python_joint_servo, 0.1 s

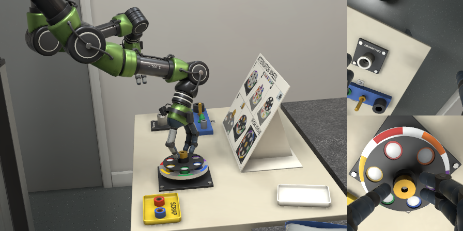R joints -25 25 47 -16 -108 -26, 498 -55 88, 0 1 -100, 63 77 1, 36, tips 0 -27 146, 12 26 146, -12 26 146. L joints 34 -11 109 -39 -91 -101, 309 458 186, 0 0 -100, -43 90 0, 126, tips 0 75 145, 12 -74 147, -12 -74 147. Torso joints 835. Base. Camera 569 -1539 743, -6 94 -34, 100 4 -7
right.servo_j([-0.439, 0.439, 0.822, -0.286, -1.884, -0.449])
right.gripper.move(0.036)
right.move_thumb(0.000, -0.027, 0.146)
right.move_index(0.012, 0.026, 0.146)
right.move_middle(-0.012, 0.026, 0.146)
left.servo_j([0.591, -0.194, 1.900, -0.688, -1.582, -1.764])
left.gripper.move(0.126)
left.move_thumb(0.000, 0.075, 0.145)
left.move_index(0.012, -0.074, 0.147)
left.move_middle(-0.012, -0.074, 0.147)
torso.move(0.835)
base.move(0.000, 0.000, 0.000)

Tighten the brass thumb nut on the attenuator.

right.servo_j([-0.509, 0.333, 0.984, -0.579, -1.709, -0.969])
right.move_index(0.012, 0.025, 0.146)
